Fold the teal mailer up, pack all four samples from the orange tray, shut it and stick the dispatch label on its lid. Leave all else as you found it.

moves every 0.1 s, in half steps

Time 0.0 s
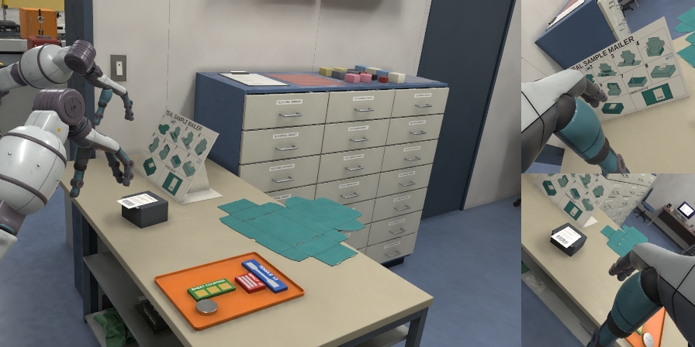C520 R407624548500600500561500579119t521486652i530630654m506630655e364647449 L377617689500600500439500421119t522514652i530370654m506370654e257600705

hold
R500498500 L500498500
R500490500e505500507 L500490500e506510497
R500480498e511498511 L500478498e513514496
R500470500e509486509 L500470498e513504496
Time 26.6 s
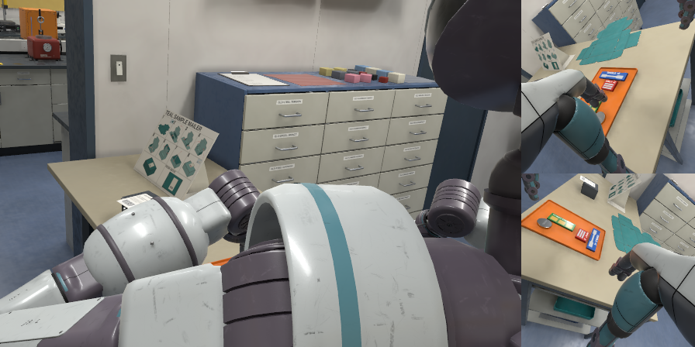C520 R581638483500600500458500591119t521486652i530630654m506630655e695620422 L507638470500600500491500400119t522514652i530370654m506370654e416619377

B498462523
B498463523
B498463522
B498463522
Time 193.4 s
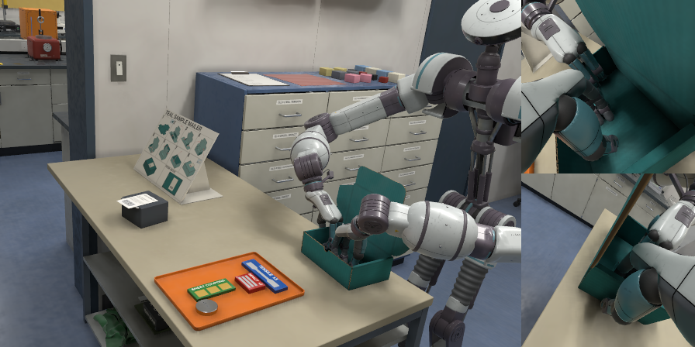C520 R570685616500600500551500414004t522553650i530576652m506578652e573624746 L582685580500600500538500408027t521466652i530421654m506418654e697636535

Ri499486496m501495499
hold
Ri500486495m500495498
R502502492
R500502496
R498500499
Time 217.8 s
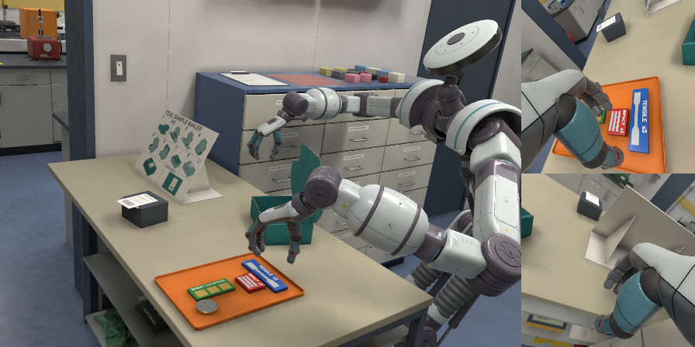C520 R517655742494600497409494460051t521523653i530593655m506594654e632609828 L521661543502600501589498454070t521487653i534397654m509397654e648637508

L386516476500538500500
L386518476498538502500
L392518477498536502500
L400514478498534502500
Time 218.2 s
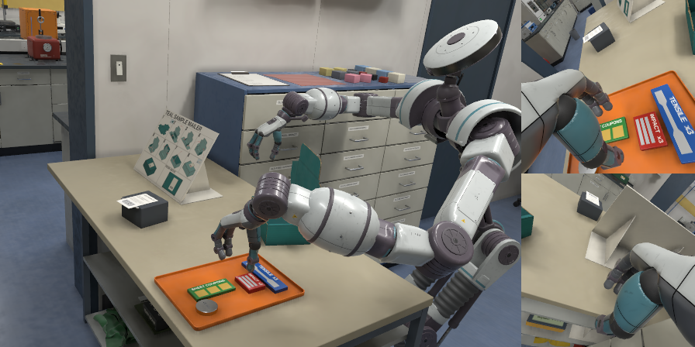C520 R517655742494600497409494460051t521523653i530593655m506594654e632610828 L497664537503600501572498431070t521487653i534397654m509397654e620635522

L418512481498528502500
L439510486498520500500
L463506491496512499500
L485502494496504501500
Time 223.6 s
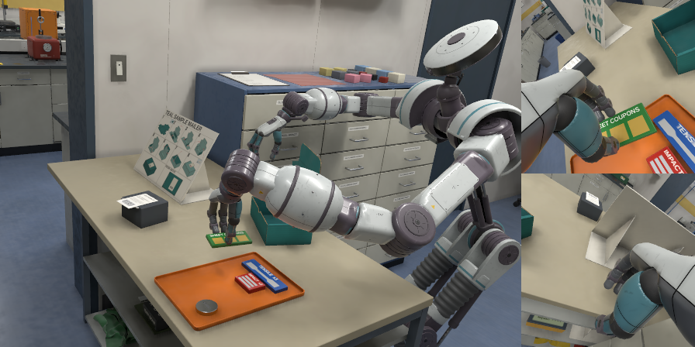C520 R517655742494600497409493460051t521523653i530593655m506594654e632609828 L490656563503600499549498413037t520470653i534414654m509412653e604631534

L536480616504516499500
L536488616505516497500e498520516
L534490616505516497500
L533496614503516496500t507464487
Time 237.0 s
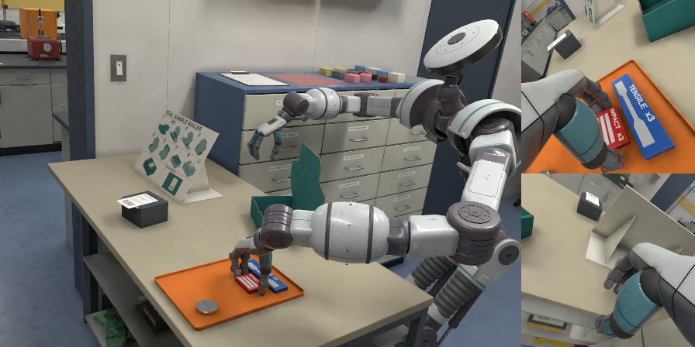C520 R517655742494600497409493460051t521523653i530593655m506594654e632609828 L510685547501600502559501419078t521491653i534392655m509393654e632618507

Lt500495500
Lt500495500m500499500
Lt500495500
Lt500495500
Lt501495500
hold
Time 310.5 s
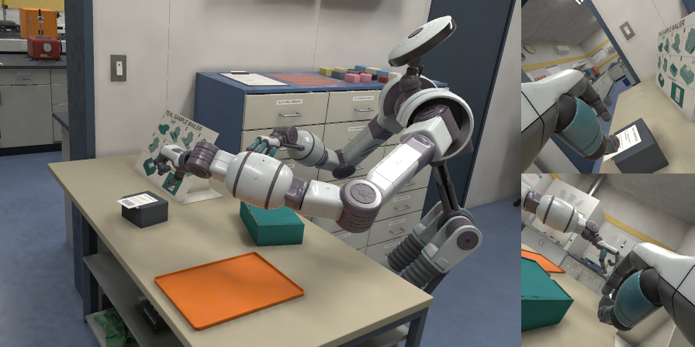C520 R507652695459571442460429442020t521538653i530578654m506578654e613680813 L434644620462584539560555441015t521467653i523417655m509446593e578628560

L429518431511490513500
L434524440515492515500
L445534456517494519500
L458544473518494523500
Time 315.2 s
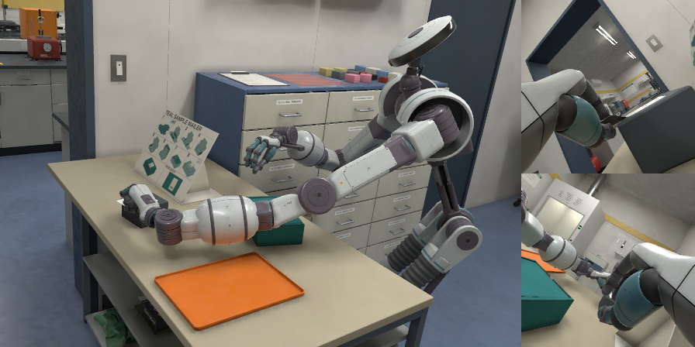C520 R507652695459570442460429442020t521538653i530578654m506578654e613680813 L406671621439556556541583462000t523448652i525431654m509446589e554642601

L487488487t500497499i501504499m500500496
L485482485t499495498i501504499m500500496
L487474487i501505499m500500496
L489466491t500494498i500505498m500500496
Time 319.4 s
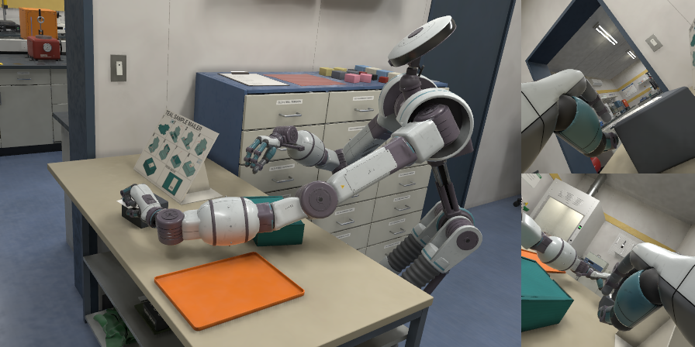C520 R507652695459570442460429442020t521538653i530578654m506578654e613680813 L407672623439556556541583462009t521462653i523420655m509445593e555644602

Lt500496500i501504500
Lt500496500i501504500
Lt500496500i501504500
Lt500496500i500504500
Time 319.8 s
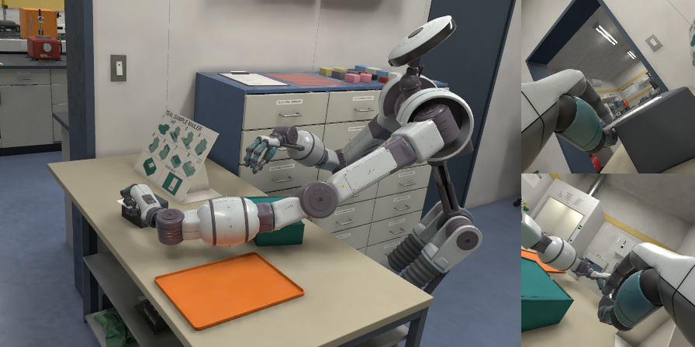C520 R507652695459570442460429442020t521538653i530578654m506578654e613680813 L407672623439556556541583462001t521457653i524425655m509445593e555644602

Lt500496500i500504500
Lt500496500i500505500
Lt500496500i500501500
Lt500495500
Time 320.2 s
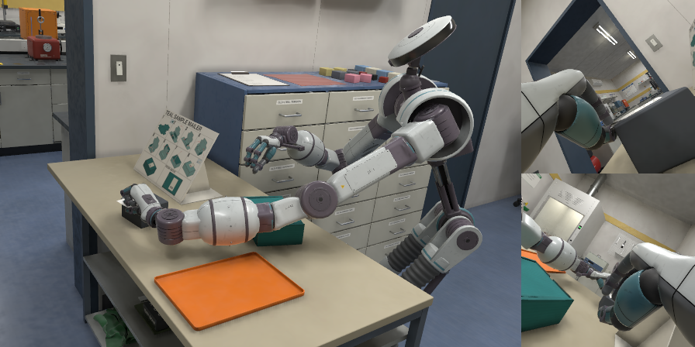C520 R507652695459570442460429442020t521538653i530578654m506578654e613680813 L407672623439556556541583462000t521452653i524428655m509445593e555644602

Lt500498499i501505499
Lt500496498i501509498m500500497
Lm500501496
Lt500497499
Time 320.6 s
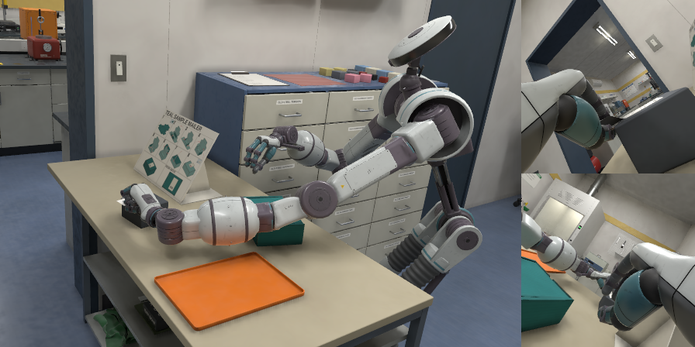C520 R507652695459570442460429442020t521538653i530578654m506578654e613680813 L407672623439556556541583462000t521449652i524430655m509446590e555644602

Lt501497499m500500496
hold
hold
L498498496i501507498
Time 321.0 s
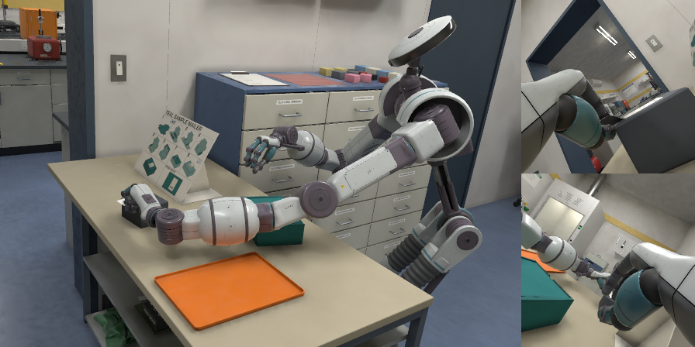C520 R507652695459570442460429442020t521538653i530578654m506578654e613680813 L407672623439556556541583463000t521449652i524430655m509446587e555644602

L494492494
L491486493m500500501
L491482491t498495499i501504499
L489478489
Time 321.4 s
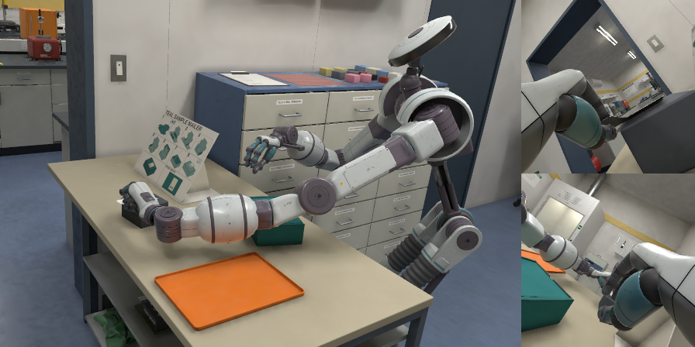C520 R507652695459570442460429442020t521538653i530578654m506578654e613680813 L406669622439556556541583462000t523450653i525433655m509446587e553641602

L491478491t499494498i501505498m500500499
L493476492t500493498i501507498m500500497
L496468494t500492497i501508497m500500496
L498456498502500502500m500500496e509500481
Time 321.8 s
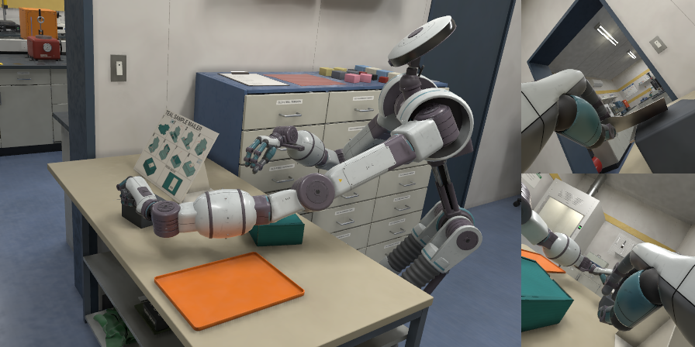C520 R507652695459570442460429442020t521538653i530578654m506578654e613680813 L404663620439556556541583462000t522449653i525432655m509446585e552638601

L502450500504500506500m500500496e513508479
L506450500507500508500m500500497e513512483
L506458500507500508500t500491497i502510497m500499497e511510489
L502476500t500492497i501508497e506506496
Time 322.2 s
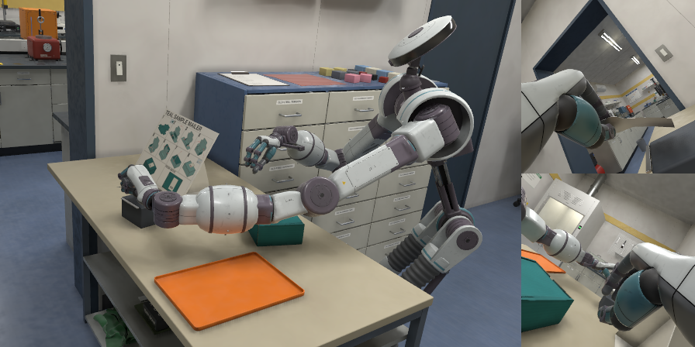C520 R507652695459570442460429442020t521538653i530578654m506578654e613679813 L405653620436551558538586465000t522448652i525433655m509445580e555640598

L500494500t500493498m500499498
hold
Li501508498
L504498502
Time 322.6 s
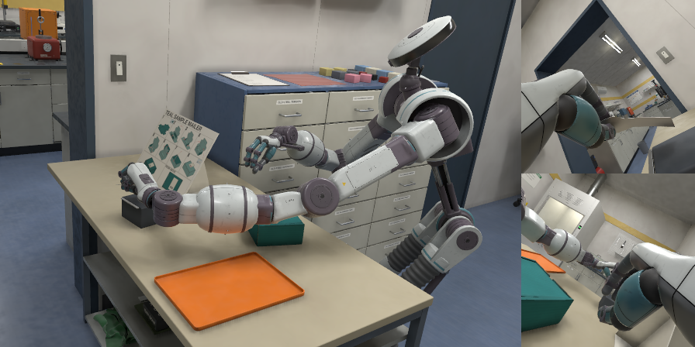C520 R507652695459570442460429442020t521538653i530578654m506578654e613680813 L405652620436551558537586466000t522448652i525433655m509444578e555640598

L519488509502502500500
L537478515502504500500
L564474522500504500500t500491497i501508497
L586478526500506502500t501489496i502510496e584560436
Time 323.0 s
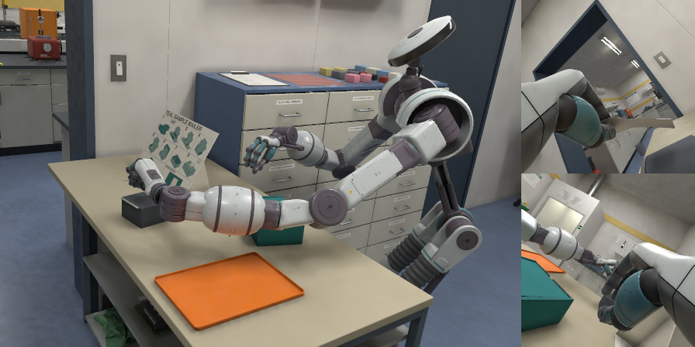C520 R507652695459570442460429442020t521538653i530578654m506578654e613680813 L412648623437551559537586465000t522449653i525433655m509444578e564649591

L598486525t501486495i502512495
L596492521502504502500t501485494i502515494
L575498517502504500500t501483493i503517493
L551498510t502481492i504519492
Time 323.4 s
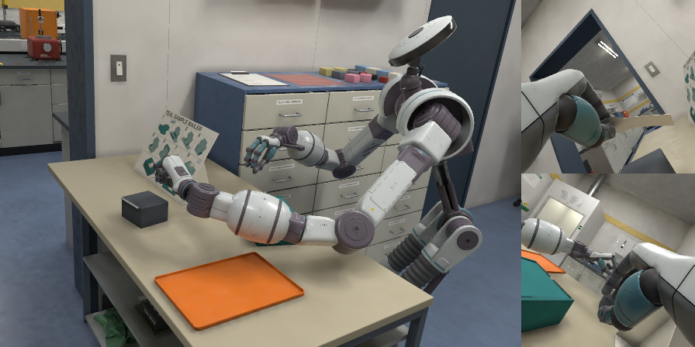C520 R507652694459570442460429442020t521538653i530578654m506578654e613680813 L432646628438550560536586465000t522448652i525433655m509444578e582659578

L526502506
L508504501t501485494i502516494
Lt500487495i499514495
L498500500500502500500t499493498i498507497
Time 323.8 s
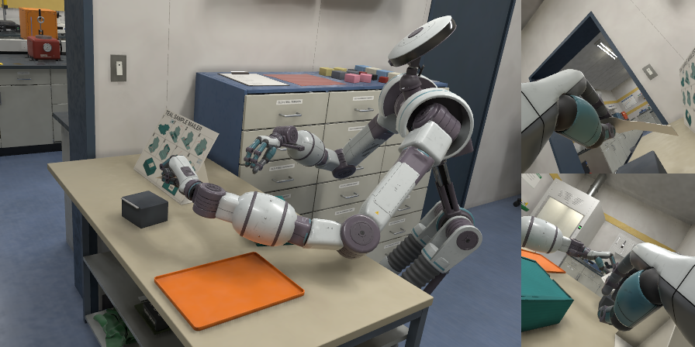C520 R507652695459570442460429442020t521538653i530578654m506578654e613680813 L435646629439550561536587465000t521447652i525433655m509444578e585660577

L500500500t501494498
Lt502493498
hold
hold
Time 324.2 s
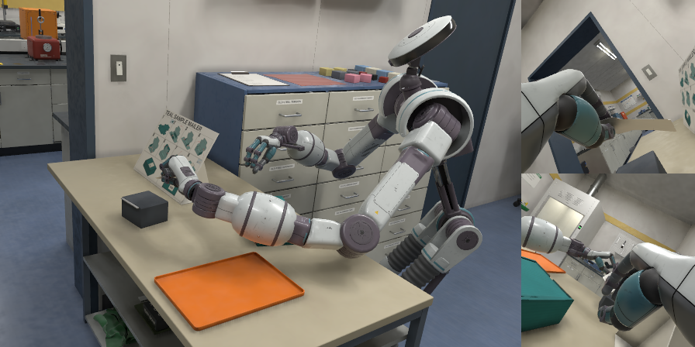C520 R507652695459570442460429442020t521538653i530578654m506578654e613680813 L435646629439550561535587465000t521448652i525433654m509444578e585660577

R500494500e496492504 L500492500e499502508
R498478500500500502500e493468515 L498474500500500502500e495506536
R498456500e491440521 L498452500e490498561
R500442502500500502500e494424523 L500438502500500502500t502492497i501509497e489482567
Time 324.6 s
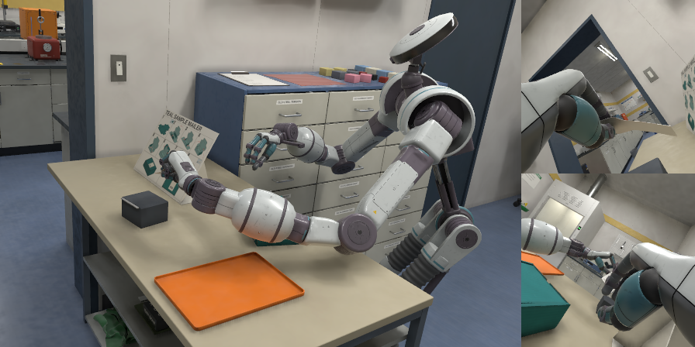C520 R506646694458570442461429442020t521538653i530578654m506578654e611673815 L435640629439549562534587465000t521448652i525433654m509444578e583660584

R500436502e493420521 L502434502t503490496i502511496e490470561
R500446500500500500500e497426516 L500442500t503488495i502513495e492462551
R500452500e503430514 L498452498t503487495i503514495e495456542
R500462500e507434512 L500462498498500500500t502492498i501508498e499454538
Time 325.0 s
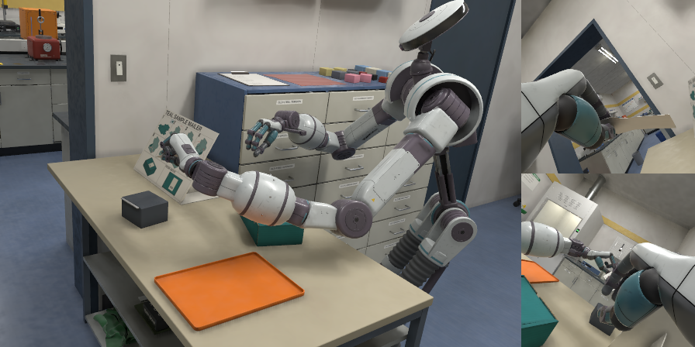C520 R506634695458570442461428442020t521538653i530578654m506578654e610657819 L435626629438549562534587465000t521448652i525433654m509444578e581652596

R500462500e509434509 L500464500t502493498i501507498e499452538
R502472500e511434509 L500474502e501450540
R502486502500500498500e515434509 L500492502500498496500t502490497i501509497e503450540
R502508502500500496500e513456509 L502516500500500494500t503488496i502512496e504470536
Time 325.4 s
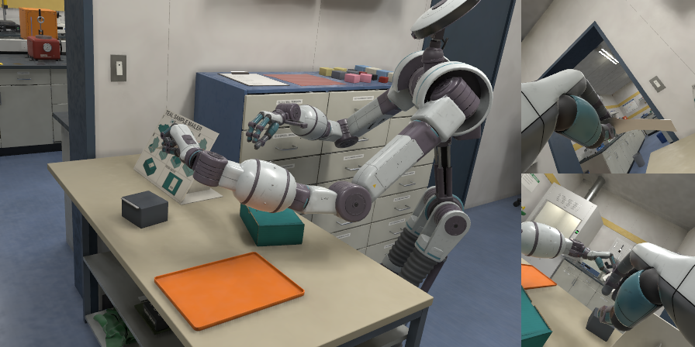C520 R507627695458570442461428442020t521538653i530578654m506578654e612643821 L435620629438549562534587465000t521448652i525433655m509444578e581642604

R500514500 L500522500t503489496i502510496
hold
Lt502493497i501507497
R500488500
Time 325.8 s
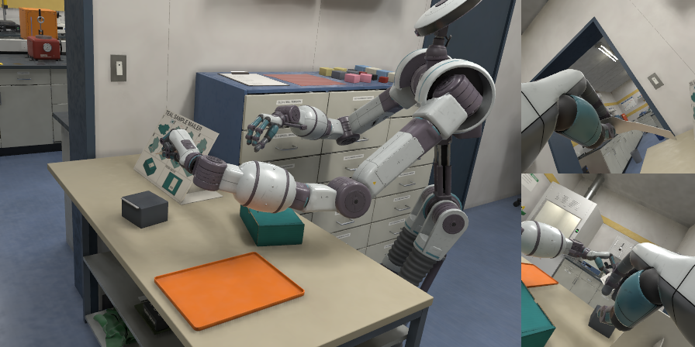C520 R507630695459570442460429442020t521538653i530578654m506578654e613641821 L435625629439550562535587465000t521448652i525433655m509444578e580641607

Rt500501500m500499500 L504498500t502493498
Rt500502500 L518502497498504502500i501507498
Rt501506498i500497499m500498499 L535500490498510506500
Rt500501500i500499500m500499500 L559506482497516510500t502492497i501508497
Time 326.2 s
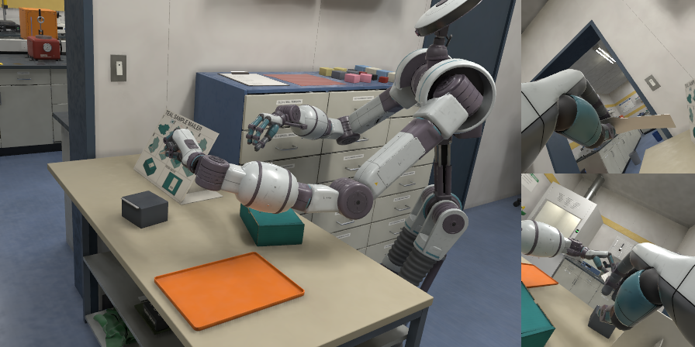C520 R507629695459570442460429442017t522540653i530578654m506577654e613641822 L439624628440549563532587463000t521448652i525432655m509444578e583642606

Rt500499500 L581512478497522512500t503490496i502511496
Rm500501501 L599516477495528514500t503487495i502513495
L609518478495532516500t503485495i502514495
L613524482497532514500t504483494i503516494
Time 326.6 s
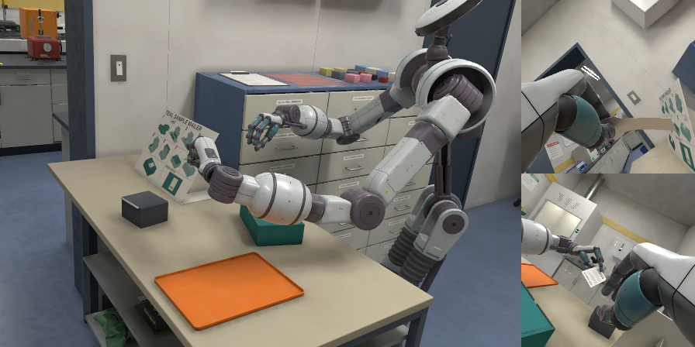C520 R507629695459570442460429442018t522539653i530577654m506577655e613641822 L459627624447546571516588455000t521448652i525433654m509444578e592648600

L613528486497530514500t504482493i503518493
L612532494497528512500
L612534500497524510500e565532479
R509506489508494497500 L609536506497520508500
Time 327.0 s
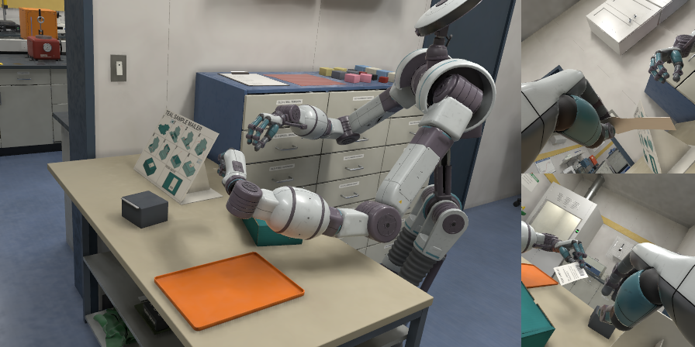C520 R507629695459570442460429442018t522539653i530577654m506577655e613641822 L484634623456544578499587451000t521447652i525433655m509444578e606656596

R524516474516484493500 L605536511498514506500
R539528457525474488500 L593538516
R550536444533468484500 L582538520
R554538440537464483500 L572536525
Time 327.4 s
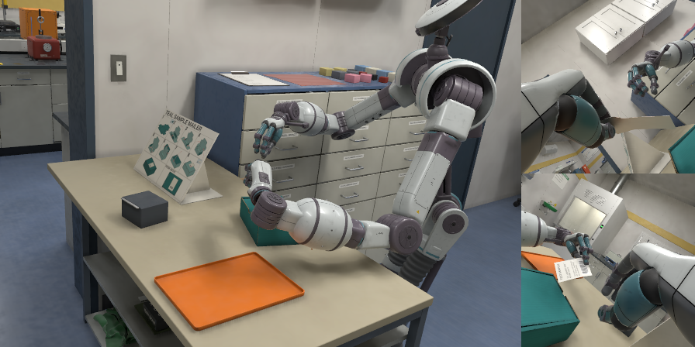C520 R516635686474582449467443425018t522539653i530577654m506578655e604634820 L504642626459544580494586450000t521447652i525433655m509444578e623665597

R552540440535464484500 L566538527
R543532451529470486500 L554534524
R534522464521478488500 L539526519
R519512483514488493500 L521514513t504483493i503517493
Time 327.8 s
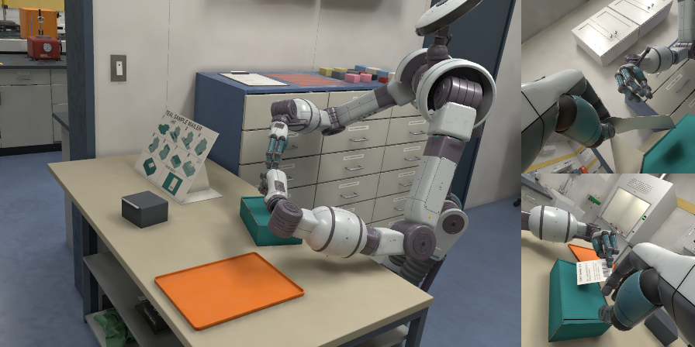C520 R526643676491593465481464409018t522539653i530577654m506578655e592629813 L516649632459543580494586450000t521447652i525433655m509444578e636671601

R506504496 Lt503490496i502511496
L500498502500502500500t503494498i501507498
Lt503493498
L500500500
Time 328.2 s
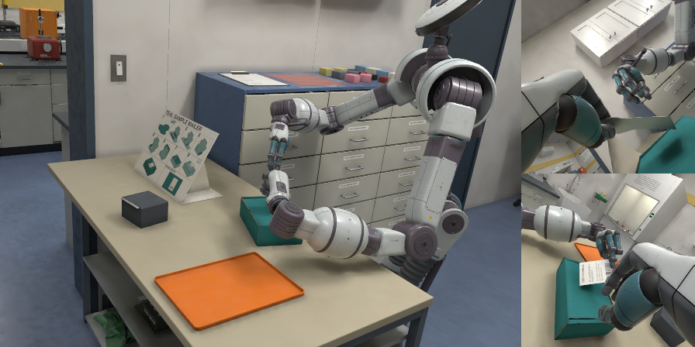C520 R527644676493594467482466408018t522539653i530577654m506578655e591629812 L517649632460544581494586450000t521448652i525433655m509444578e636671601

R500500498 L498512500498500498500
L496526502496500496500
L496534502
L498534500498500498500
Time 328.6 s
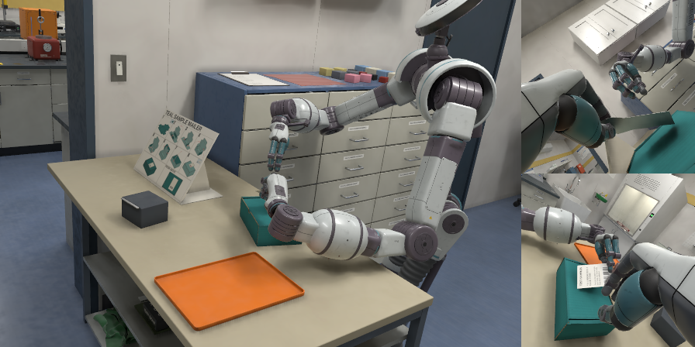C520 R527644676493594467482466408018t522539653i530577654m506578655e591629812 L516654633461546580495586449000t521448652i525432655m509444578e636671601

L498532498498498498500
L498528496
L500524494
L499522492
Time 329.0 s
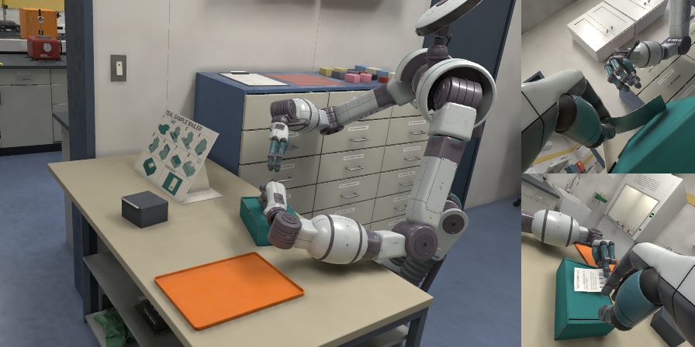C520 R527644676493594467482466408018t522539653i530577654m506578655e591629812 L516660632460546579496585448000t521448652i525432655m509444578e637671602

L497516492
hold
hold
hold
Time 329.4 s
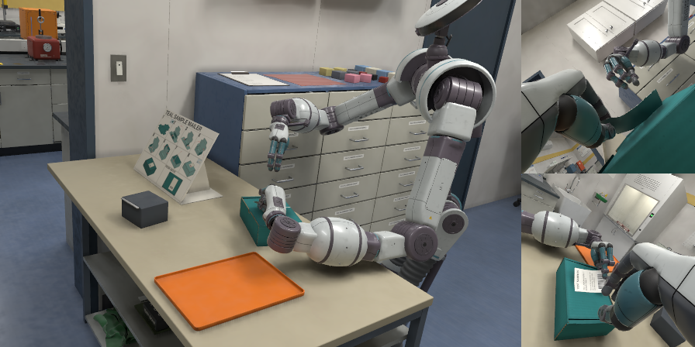C520 R527644676493594467482466408018t522539653i530577654m506578655e591629812 L515662631460546579496585448000t521448652i525432655m509444578e637671602

R506504477512490497500
R511510453524482496500
R513516425536474497500
R518526409542470497500
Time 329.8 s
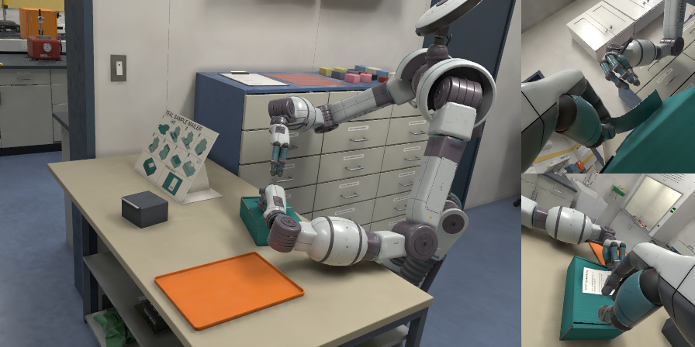C520 R529646668498598481493481402018t522539653i530577654m506578655e580624801 L516662631460547579496585448000t521448652i525432655m509444578e637671602

R519530404534476498500
R520532414522486498500
R519530429510494499500
R514524439
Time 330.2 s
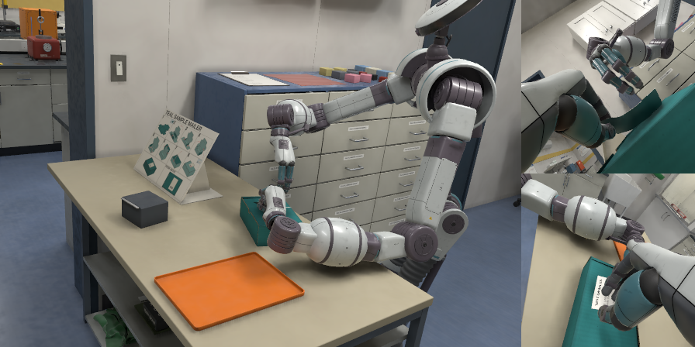C520 R534653650500600499505499400018t522539653i530577654m506578655e569621779 L515663631460547579496585448000t521448652i525432655m509444578e637671602

R509528451
R505532460
R502528474 L500500500
R499524488e502506494
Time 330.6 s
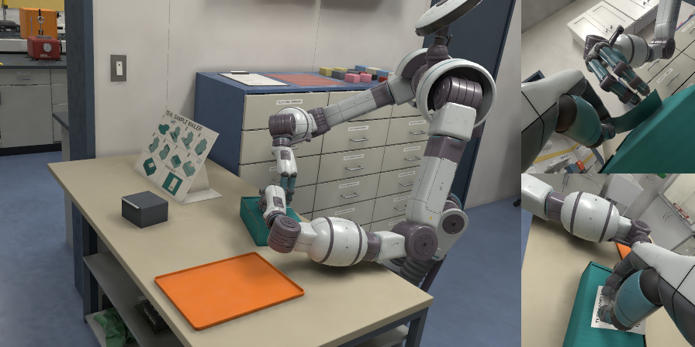C520 R535659641500600499505499400018t522539653i530577654m506578655e569624772 L516662631460547579496585448000t521448652i525432655m509444578e637671602

R500522498
R500522500
R500522500
R498522498
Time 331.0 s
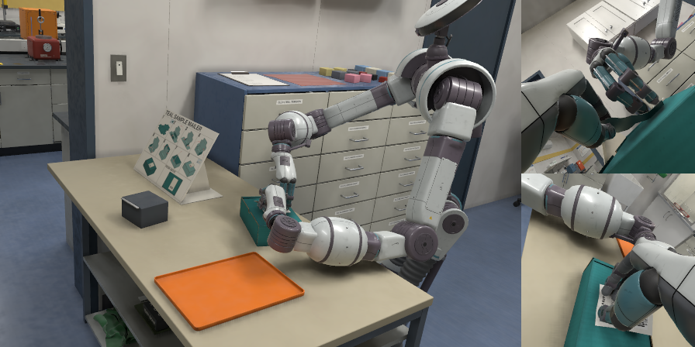C520 R535664640500600499505499400018t522539653i530577654m506578655e570625772 L516662631460547579496585448000t521448652i525432655m509444578e637671602

R498522498
R500520500
R500518500
R500518500t500500501
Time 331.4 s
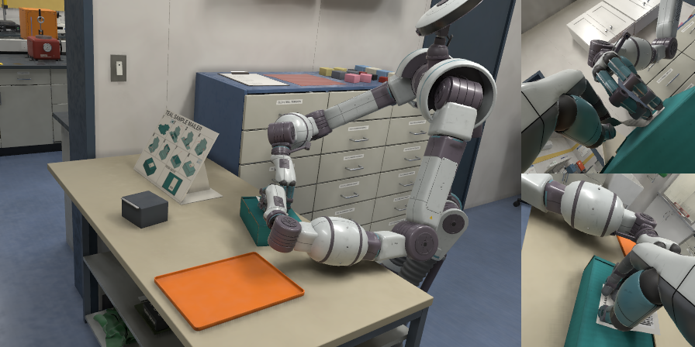C520 R535666640500600499505499400018t522539653i530577654m506577655e570626771 L516662631460547579496585448000t522448653i525432655m509444578e637671602

hold
Ri500500501
Lt503494498i501505498
Lt501498499i500502499
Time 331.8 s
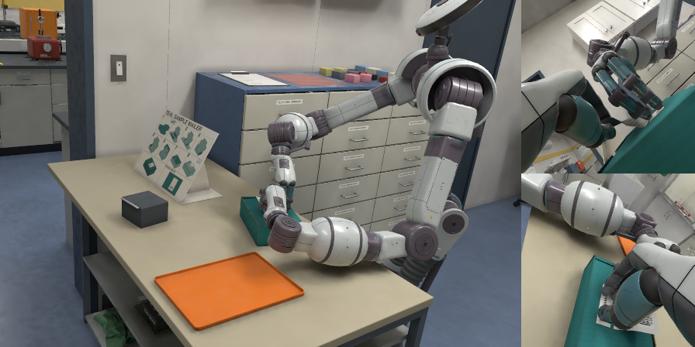C520 R535666640500600500505500400018t521539653i530577655m506577655e570626771 L516662631460547579496585448000t522448653i525432655m509444578e637671602

Lt500501500i500499500
Rt500499501
Ri501501500 Lt500501500i500499500
Rt500499500 Lt500501500i500499500
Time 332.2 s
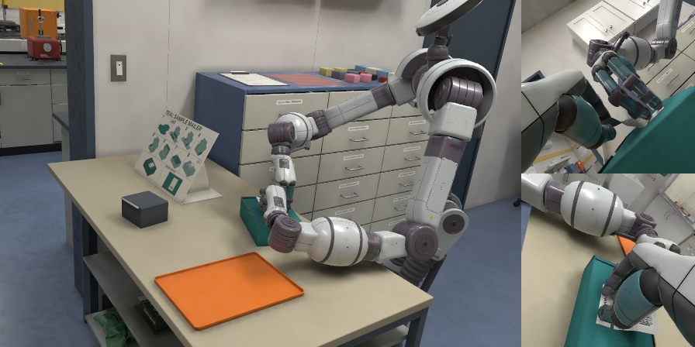C520 R535666640500600500505500400017t521540654i530577655m506577655e570626771 L516662631460547579496585448000t521450653i525431655m509444578e637671602

Lt500503500i499496500
Rt500498500 Lt500509500i499493500m500502503
Ri500501500 Lt500511500m500501505
Lt500511500m500501510
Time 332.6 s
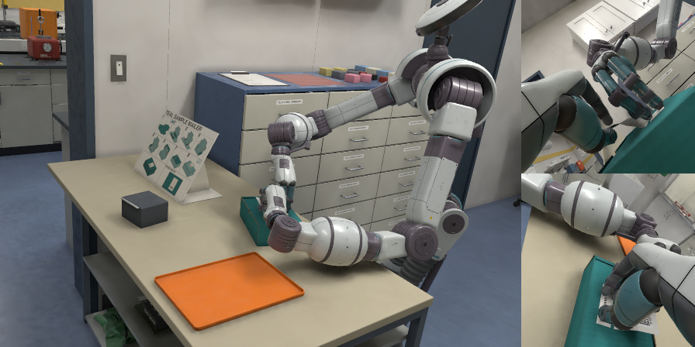C520 R535666640500600500505500400018t521539653i531577655m506577655e570626771 L516662631460547579496585448001t521457653i524426655m509446581e637671602

Ri499501500 Lt500509500i500498500
Lm500500504
L496502496t500503501m500500503
Rt501498501 L485504493t500501501m500500503
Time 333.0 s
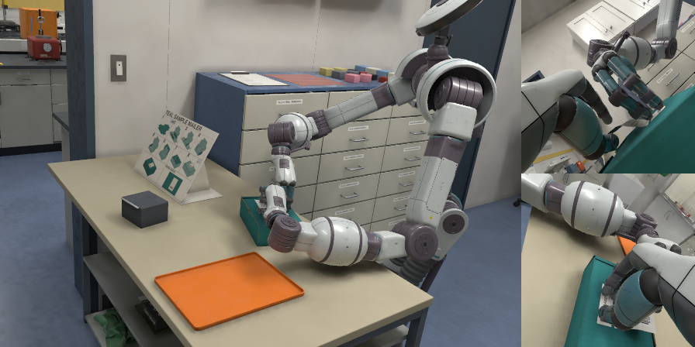C520 R535666640500600499505499400018t521539653i530577654m506577655e570626771 L516662631460547579496585448010t521465653i524424655m509446589e637671602

L475504492t500499501
Rt501497501 L471504490t500498500m500500503
L469506490t500496500
Rt501497501 L465504490t500496500
